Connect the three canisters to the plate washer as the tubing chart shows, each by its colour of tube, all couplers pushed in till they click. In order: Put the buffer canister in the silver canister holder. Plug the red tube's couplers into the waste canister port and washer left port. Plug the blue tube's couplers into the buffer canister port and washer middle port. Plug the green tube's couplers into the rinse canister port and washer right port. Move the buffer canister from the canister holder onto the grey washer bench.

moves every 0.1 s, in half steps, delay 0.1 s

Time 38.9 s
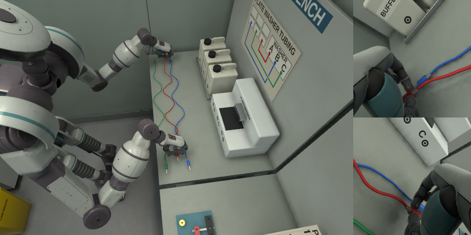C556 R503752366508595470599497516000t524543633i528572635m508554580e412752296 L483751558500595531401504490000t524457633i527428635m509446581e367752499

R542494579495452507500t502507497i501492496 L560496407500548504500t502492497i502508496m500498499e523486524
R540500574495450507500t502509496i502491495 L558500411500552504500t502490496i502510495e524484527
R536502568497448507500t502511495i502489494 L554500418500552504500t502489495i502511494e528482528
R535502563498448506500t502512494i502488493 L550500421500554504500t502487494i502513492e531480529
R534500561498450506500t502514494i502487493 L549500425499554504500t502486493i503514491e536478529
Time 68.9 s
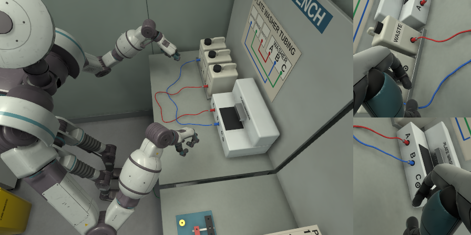C556 R519727360532591473565500576011t524536633i526581635m509554592e429731273 L497727525524591535418500557012t524464633i526419635m508446593e372739519

hold
hold
hold
hold
hold
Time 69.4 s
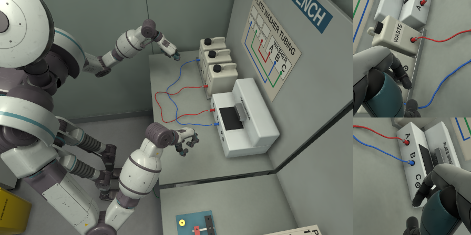C556 R519727360532591473565500576011t524536633i526581635m509554592e429731273 L497727525524591535418500557012t524464633i526419635m508446593e372739519

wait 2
E511499
E532497
E561495
E592493
E621491
E645490
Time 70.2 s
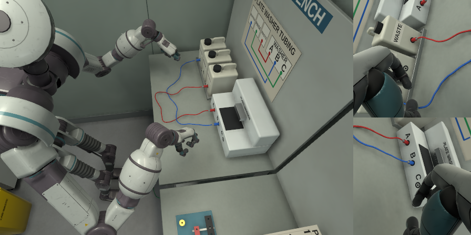C556 R519727360532591473565500576011t524536633i526581635m509554592e429731273 L497727525524591535418500557012t524464633i526419635m508446593e372739519

E662488
E672488
E674487
E669488
E656488
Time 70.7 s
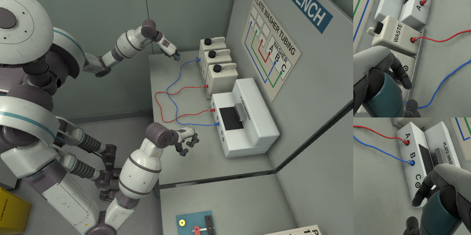C556 R519727360532591473565500576011t524536633i526581635m509554592e429731273 L497727525524591535418500557012t524464633i526419635m508446593e372739519

E637490
E610492
E579494
E546497
hold
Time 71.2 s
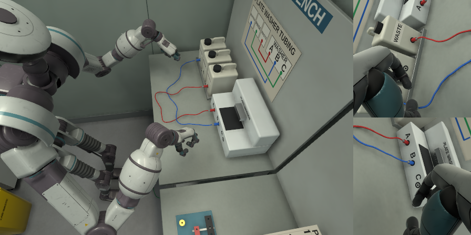C556 R519727360532591473565500576011t524536633i526581635m509554592e429731273 L497727525524591535418500557012t524464633i526419635m508446593e372739519

hold
hold
hold
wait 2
B499500501
B492498504
